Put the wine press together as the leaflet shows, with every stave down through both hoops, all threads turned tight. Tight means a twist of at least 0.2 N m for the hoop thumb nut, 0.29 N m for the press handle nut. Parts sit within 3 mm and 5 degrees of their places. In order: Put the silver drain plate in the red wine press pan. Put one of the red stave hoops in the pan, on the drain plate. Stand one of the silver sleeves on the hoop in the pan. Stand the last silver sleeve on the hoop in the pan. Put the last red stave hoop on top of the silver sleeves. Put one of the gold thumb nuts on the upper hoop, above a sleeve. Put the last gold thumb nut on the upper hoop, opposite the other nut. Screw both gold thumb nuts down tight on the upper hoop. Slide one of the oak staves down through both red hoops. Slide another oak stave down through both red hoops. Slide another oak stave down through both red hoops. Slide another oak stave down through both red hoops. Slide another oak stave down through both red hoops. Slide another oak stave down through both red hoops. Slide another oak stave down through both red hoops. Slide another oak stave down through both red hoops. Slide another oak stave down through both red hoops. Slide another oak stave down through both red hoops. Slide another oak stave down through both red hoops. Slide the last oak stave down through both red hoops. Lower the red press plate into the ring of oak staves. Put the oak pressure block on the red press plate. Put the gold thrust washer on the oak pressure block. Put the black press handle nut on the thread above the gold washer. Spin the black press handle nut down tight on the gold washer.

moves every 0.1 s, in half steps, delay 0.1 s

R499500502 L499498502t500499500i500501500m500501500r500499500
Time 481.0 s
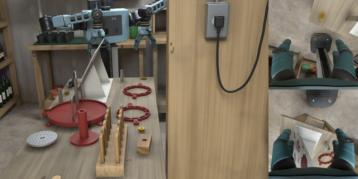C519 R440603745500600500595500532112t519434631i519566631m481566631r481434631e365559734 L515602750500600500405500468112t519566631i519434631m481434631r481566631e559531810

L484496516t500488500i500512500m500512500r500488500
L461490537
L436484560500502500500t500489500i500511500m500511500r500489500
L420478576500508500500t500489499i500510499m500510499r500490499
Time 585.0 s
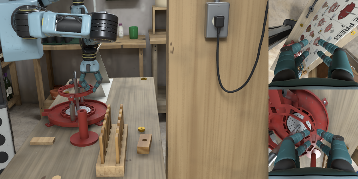C519 R447615587499600500600501498013t518485630i519515630m481515630r481487630e471538517 L425562673500600500579500561024t519520631i519480631m481480631r481520631e360525709

hold
R499508497
R497516497t501529484i499455465m499457465r499542466
R497522497
R498520499
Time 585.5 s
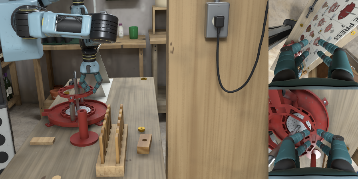C519 R447617587499600500600501498013t518485630i519515630m481515630r481487630e471539518 L425562673500600500579500561024t519520631i519480631m481480631r481520631e360525709

R499514497
R499506497
hold
hold
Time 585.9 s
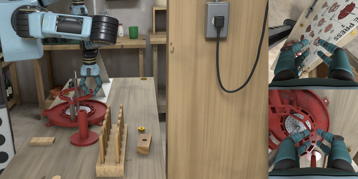C519 R447619587499600500600501498014t518485630i519515630m481515630r481487630e471540518 L425562673500600500579500561024t519520631i519480631m481480631r481520631e360525709

Rt501523489i499463476m499464477r499534477
Rt500508497i500486494m500486494r500513494
Rt500499500i500501500m500501500r500499500
Rt500497500i500503500m500503500r500497500
Rt500495500i500505500m500505500r500496500
Rt501494500i500506500m500506500r500493500
Rt501494500i500506500m500506500r500492500
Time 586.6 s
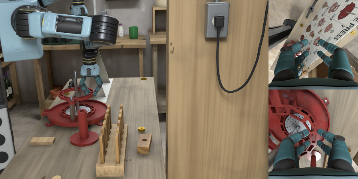C519 R447619587498600500600502498022t518481630i519519631m481519630r481483630e471540518 L425562673500600500579500561024t519520631i519480631m481480631r481520631e360525709

Rt501497501i500503501m500503501r500495501
R498498499
R498480499
R501460496500496500500t500504500i500497500m500497500r500503500
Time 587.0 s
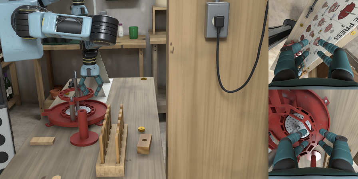C519 R447619587498600500600502498030t519476631i519523631m481523631r481477631e471540518 L425562673500600500579500561024t519520631i519480631m481480631r481520631e360525709

R522444480500488500500t500506498i500490497m500490497r500509497
R546438465500476500500t500503500i500498500m500498500r500503500
R572444453500464500500t500506498i500489497m500489497r500510497e479460433
R588454450499458497500t500499501i500503501m500503501r500498501e477468433
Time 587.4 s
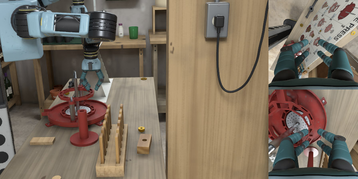C519 R452609583498600501600502507021t519481630i519518630m481518630r481482630e469534509 L425562674500600500579500561024t519520631i519480631m481480631r481520631e360525709

R596474455499456497500e480478448
R597492464498454499500
R597510477500454500500
R591522483500454500500i500501500
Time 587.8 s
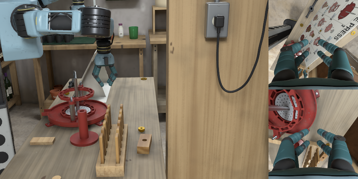C519 R469605576498600500594501534023t519480631i519519631m481519631r481481631e466531501 L425562673500600500579500561024t519520631i519480631m481480631r481520631e360525709

R586530484501454498500
R580534477499454497500
R573536466499454496500
R568538456501454496500
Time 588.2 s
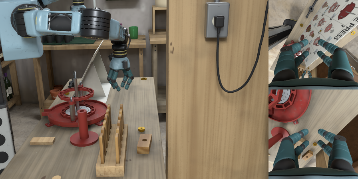C519 R484611573498600500580502559024t519480631i519520631m481520631r481480631e466533502 L425562673500600500579500561024t519520631i519480631m481480631r481520631e360525709

R560538443501454498500
R551538433501454498500
R543540420501454498500e483504469
R538544411501454498500e477508462
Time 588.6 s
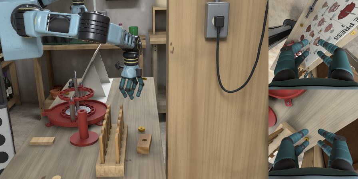C519 R495618562499600500560501580024t519480631i519520631m481520631r481480631e464536497 L425562673500600500579500561024t519520631i519480631m481480631r481520631e360525709

R533554408501454498500e480512467
R527566412499456497500
R519576435499464497500
R510576461501474498500
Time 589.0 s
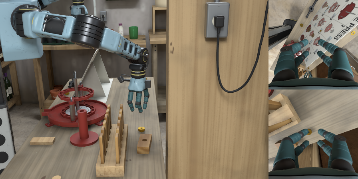C519 R501628547499600500536500593024t519480631i519520631m481520631r481480631e460538492 L425562673500600500579500561024t519520631i519480631m481480631r481520631e360525709

R503554484
R499526496
hold
R496500499498500499500
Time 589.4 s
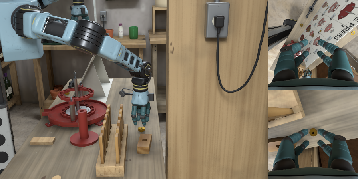C519 R502637543500600501528500596024t519480631i519520631m481520631r481480631e461541493 L426562673500600500579500561024t519520631i519480631m481480631r481520631e360525709

hold
hold
R500516500
R498534499
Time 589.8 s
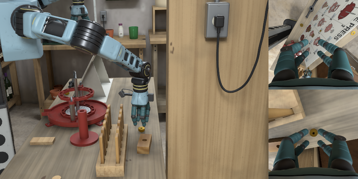C519 R502637543500600500528500596024t519480631i519520631m481520631r481480631e461541493 L425562673500600500579500561024t519520631i519480631m481480631r481520631e360525709

R498546499
R498542499
R498528499
hold
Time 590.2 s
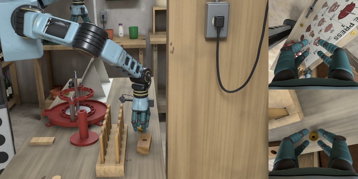C519 R502645543499600500528501596024t519480631i519520631m481520631r481480631e462545496 L425562673500600500579500561024t519520631i519480631m481480631r481520631e360525709

hold
Rt500505500i500495500m500496500r500504500
hold
Rt500505500m500495500r500504500
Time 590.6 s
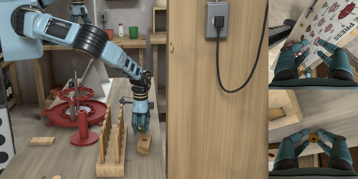C519 R502646543500600500528500596020t519482631i519518631m481519631r481482631e462545496 L425562673500600500579500561024t519520631i519480631m481480631r481520631e360525709

Rt500505500i500495500m500495500r500504500
Rt500505500i500495500m500496500r500504500
Rt500505500m500496500r500504500
Rt500505500i500495500m500495500r500504500
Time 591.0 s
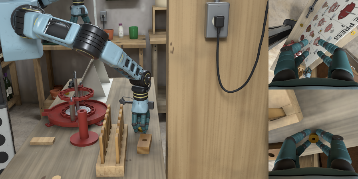C519 R502646543500600500528500596008t519488631i519513631m481514631r481486631e462545496 L425562673500600500579500561024t519520631i519480631m481480631r481520631e360525709

Rt500505500i500495500r500504500
Rt500505500m500495500r500504500
Rt500505500i500495500m500495500r500504500
Ri500501500m500495500r500499500
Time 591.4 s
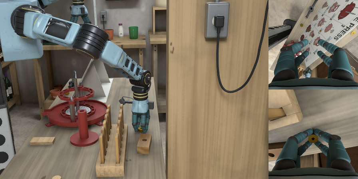C519 R502645543500600500528500596000t519493631i519509631m481510631r481489631e462545496 L425562673500600500579500561024t519520631i519480631m481480631r481520631e360525709

Ri500501500m500494500
Rt500505498i500493497m500494497r500507498
Rt500508496i500486494m500488494r500514495
Rt499511494i500481491m500484491r500518492
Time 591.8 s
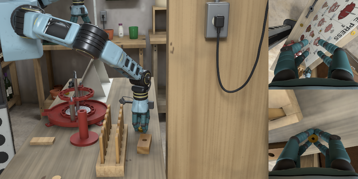C519 R502645543500600500528500596000t519495631i519509631m481507631r481490631e462545496 L425562673500600500579500561024t519520631i519480631m481480631r481520631e360525709

Rt499511494m500485492r500516492
Rr500514493
hold
Rm500489494
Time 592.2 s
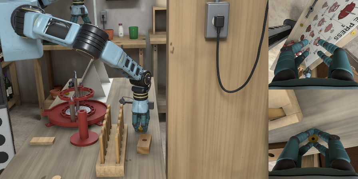C519 R502646543500600500528500596000t519496631i519507631m481503629r481496629e462545496 L425562673500600500579500561024t519520631i519480631m481480631r481520631e360525709

hold
hold
hold
R498484499
R497464503500496500500
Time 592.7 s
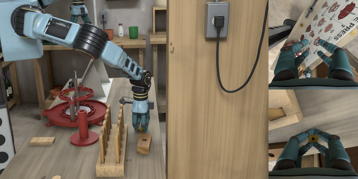C519 R502645543500600500528500596000t519496631i519507631m481503629r481496629e462545496 L425562673500600500579500561024t519520631i519480631m481480631r481520631e360525709

R490444516500486500500
R480434533500474500500e500472494
R467432563500462500500e508472507
R455438586500454500500e519476526
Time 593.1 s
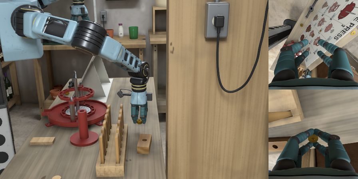C519 R499634549500600500515500599000t519496631i519507631m481503629r481496629e462540494 L425562673500600500579500561024t519520631i519480631m481480631r481520631e360525709

R448448600500448500500e526482541
R446456606500446500500
R445462608499442502500
R443462607501440503500
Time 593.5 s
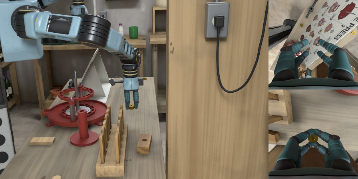C519 R490626567500600500482500598000t519496631i519507631m481503629r481496629e467538502 L425562673500600500579500561024t519520631i519480631m481480631r481520631e360526709

R440462604502436501500
R435460600502434501500
R424460594500434500500e520484575
R416460587500432500500e516484574
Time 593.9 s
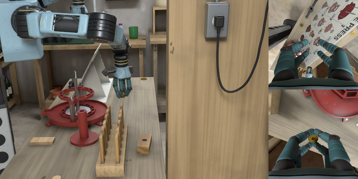C519 R479619586500600500445500583000t519496631i519507631m481503629r481496629e471536515 L425562673500600500579500561024t519520631i519480631m481480631r481520631e360525709

R408462576500434500500e513482566
R401462565502434501500e509486565
R395462556502436501500e505486565
R390462553501438503500e502482566
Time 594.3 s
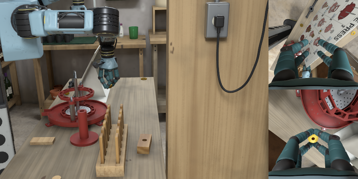C519 R462613599501600500416501554000t519496631i519507631m481503629r481496629e473533527 L425562673500600500579500561024t519520631i519480631m481480631r481520631e360525709

R389462550499442502500e499486574
R390462548499446502500e494488576
R390466548502448501500e490490581 Le500500500
R392476547502452501500
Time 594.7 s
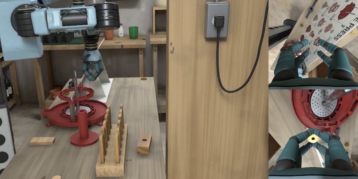C519 R442606608500600499402501522000t519496631i519507631m481502629r481496629e472530541 L425562673500600500579500561024t519520631i519480631m481480631r481520631e360526709

R413496537502462501500
R439520523499474502500
R469522510501486503500
hold
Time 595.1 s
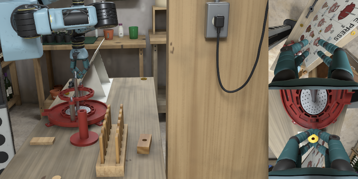C519 R430608614500600499400500503000t519496631i519507631m481503629r481496629e470532552 L425562674500600500579500561024t519520631i519480631m481480631r481520631e360525709

hold
R499500497
hold
hold
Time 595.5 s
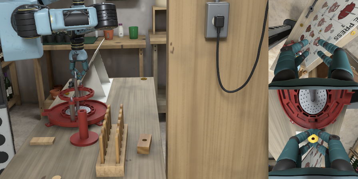C519 R430608614500600500400500502000t519496631i519507631m481502629r481496629e470532552 L425562673500600500579500561024t519520631i519480631m481480631r481520631e360525709

hold
hold
hold
R501508498
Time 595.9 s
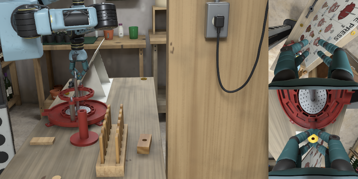C519 R430608614500600500400500503000t519496630i519507631m481502629r481496629e470532552 L425562673500600500579500561024t519520631i519480631m481480631r481520631e360525709

R501516498499500497500
R501522498
R501520498
R499512497
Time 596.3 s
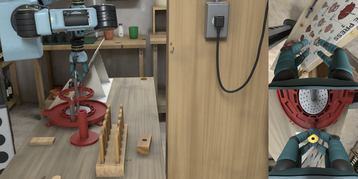C519 R430611614501600499400501503000t519496630i519507631m481502629r481496629e469534553 L425562674500600500579500561024t519520631i519480631m481480631r481520631e360525709

hold
hold
hold
R498512499
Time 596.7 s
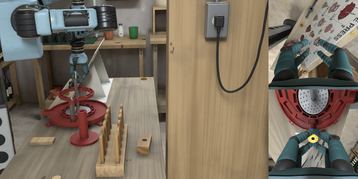C519 R430612614501600499400501503000t519496630i519507631m481502629r481496629e469534553 L425562673500600500579500561024t519520631i519480631m481480631r481520631e360525709

R498524499
R498524499
hold
hold
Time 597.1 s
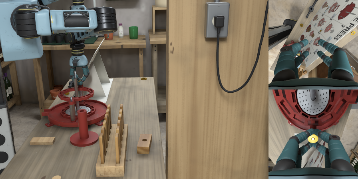C519 R430615614501600499400501502000t520497630i519507631m481502629r481496629e469536553 L425562673500600500579500561024t519520631i519480631m481480631r481520631e360525709

hold
R500504500500534500500
R500504500502570501500
R500504500502596501500e502508494
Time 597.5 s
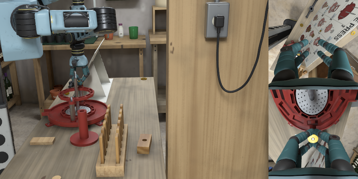C519 R430615614501600499402501520000t520496630i519507631m481502629r481496629e469537553 L425562673500600500579500561024t519520631i519480631m481480631r481520631e360525709

R498504499502602501500
R498504499500604500500
R498504499500598500500
R498504499500568500500
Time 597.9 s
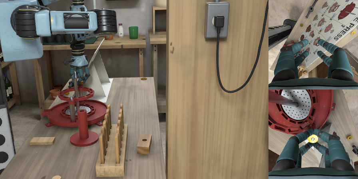C519 R430615614500600499432501573000t520496630i519507631m481502628r481495629e469538553 L425562673500600500579500561024t519520631i519480631m481480631r481520631e360525709

R499504497500534500500i500483492
hold
hold
hold
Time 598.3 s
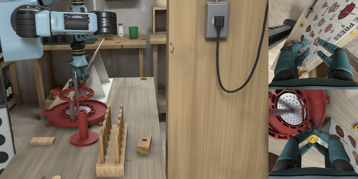C519 R430615614500600499443501582000t520496630i519507631m481502628r481495629e469539552 L425562673500600500579500561024t519520631i519480631m481480631r481520631e360525709

Rt499508496i500486493m500492496r500510495
Rt499498499i500496497m500503500r500500499
Rt499488500i500509499m500514502r500489501
Rt499485501i500513501m500518503r500485502
Rt499484501i500515501m500520503r500483502
Rt499489501r500486502
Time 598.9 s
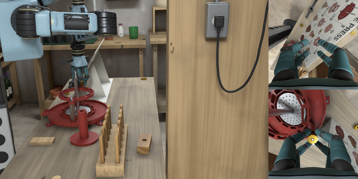C519 R430616614500600499443501582018t519482631i519517631m481516631r481484631e469539552 L425562674500600500579500561024t519520631i519480631m481480631r481520631e360525709

Rt500497500i500504500m500505500r500495500
Rt500501500m500499500
R499490497i500499500m500498500r500502500
R499472497
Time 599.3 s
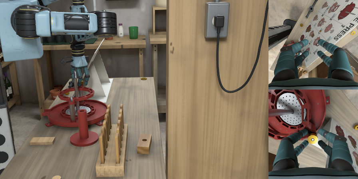C519 R430615614500600499443501582025t518479631i519521631m481521631r481479631e469539552 L425562673500600500579500561024t519520631i519480631m481480631r481520631e360525709

R506454489500496500500t500502499i500497499m500498499r500503499
R521440471500490500500t500506499i500492498m500492498r500508498
R534430451500480500500t500502499i500497499m500497499r500503499
R547426434500472500500t500505499i500492498m500492498r500508498e515450414
